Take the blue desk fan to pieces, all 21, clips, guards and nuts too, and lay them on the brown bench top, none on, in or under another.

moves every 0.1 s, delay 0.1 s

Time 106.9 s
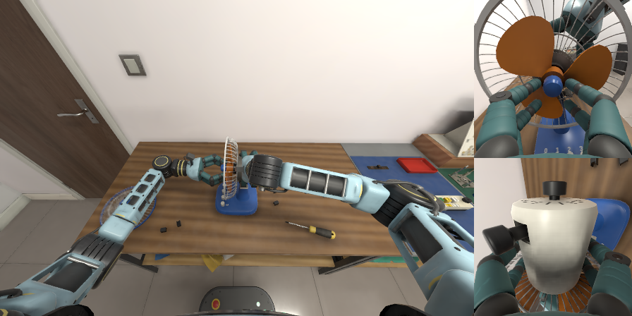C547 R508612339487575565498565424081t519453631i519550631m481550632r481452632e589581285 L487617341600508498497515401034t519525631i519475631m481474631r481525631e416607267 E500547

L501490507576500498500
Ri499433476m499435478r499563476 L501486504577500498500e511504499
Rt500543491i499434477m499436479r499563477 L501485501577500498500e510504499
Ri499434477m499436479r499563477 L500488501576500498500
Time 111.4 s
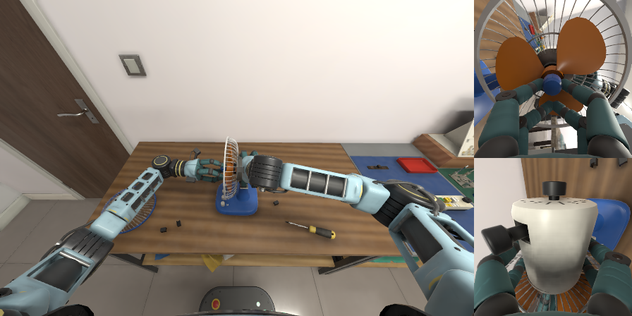C547 R508612339487575565498566425081t519453631i519550631m481550632r481453632e589581285 L486613336599501489500401487019t519516631i519481632m481495627r481505627e410603269 E500547

L502490503424501501500i500541474m500525482r500475482
L502491505424500502500
L502492507425500502500
L502494508425500502500t500472485m500526481
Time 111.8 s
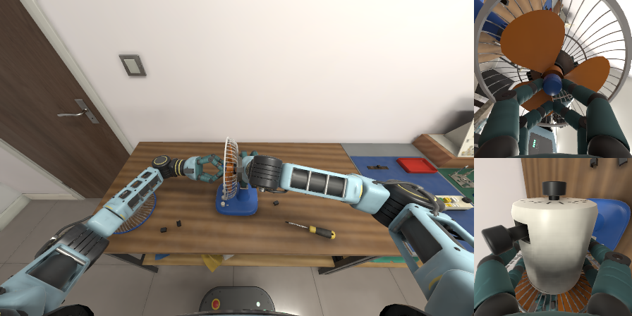C547 R508612339487575565498566425081t519453631i519550631m481550632r481453632e589581285 L486610337599494491502427568018t519516631i519481632m481495627r481505627e408600270 E500547

L501496507437500501500
L499498504460500501500
L497499501
L496499499i500542473r500474481
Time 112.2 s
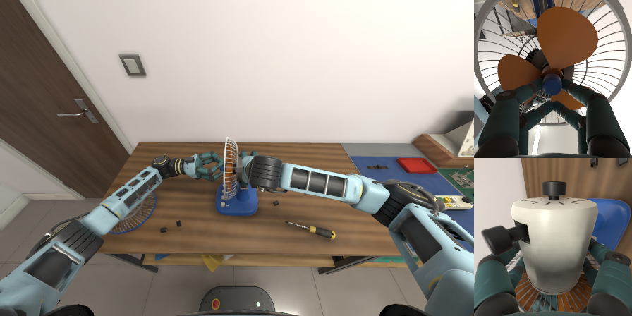C547 R508612338487575565498566425081t519453631i519550631m481550632r481453632e589581285 L486609340600491497503491600018t519516631i519481632m481495627r481505627e405598271 E500547

L496499499t500477489i499536480m500520487r500480487
Lt500483493i499528487m500512493r500488493
L500499499t500486495i499523490m500508496r500493496
Lr500492496
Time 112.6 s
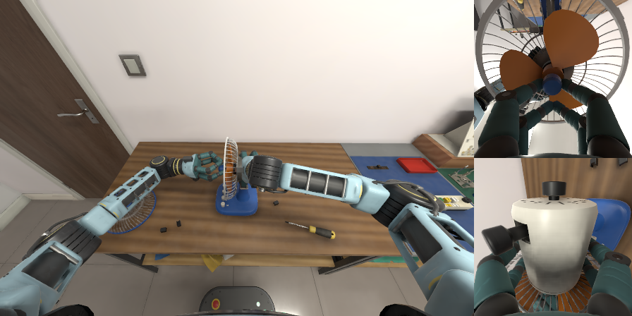C547 R508612339487575565498566425081t519453631i519550631m481550632r481453632e589581285 L484608340600491497503496600019t519516631i519481632m481495627r481505627e405598271 E500547

hold
hold
Lt500492498i500513496m500504498r500496498
L500499499t500499500i500499500m500501500r500500499
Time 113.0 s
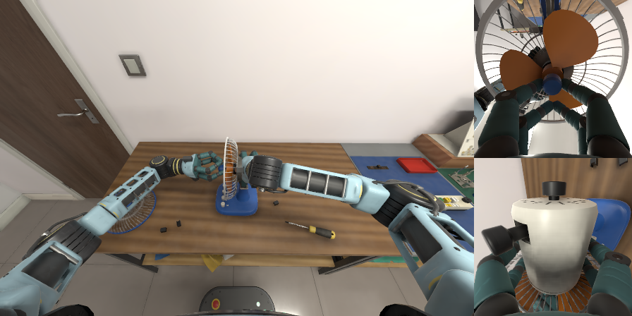C547 R508612339487575565498566425081t519453631i519550631m481550632r481453632e589581285 L484608340600491497503496600019t519516631i519481632m481494627r481506627e405598271 E500547

Lt500502500i500498500m500498500r500502500
L500500498504500500500t500504499i500496499m500496500r500504500
L505500495524500499500t500509499i500493499m500487501r500512501
L510501491547500499500t500508500m500485503r500514503e508505501
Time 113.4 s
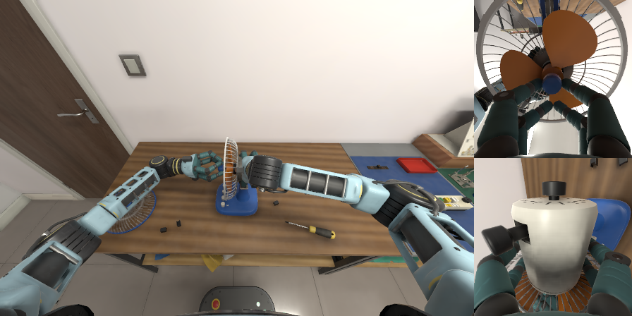C547 R508612339487575565498566425081t519453631i519550631m481550632r481453632e589581285 L484609340600491497503493600026t519520631i519477632m481491628r481509627e405598271 E500547

L510503489565500499500t500504501i500498500m500487503r500513503e510507501
L507505489573500499500t499501500m500491502e509507500
L503507491575500499500i500502500r500505501
L502508493576500498500
